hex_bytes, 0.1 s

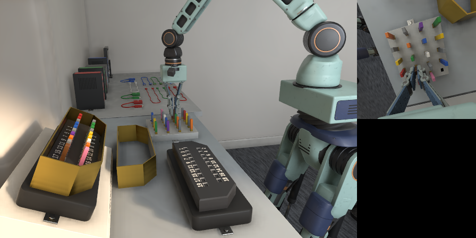R -22 321 1088, 0 100 -1, -98 0 -20, 7. Base. Camera 394, 0 31 95, 100 1 0

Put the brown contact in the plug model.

80080474E800800800FFF800800800
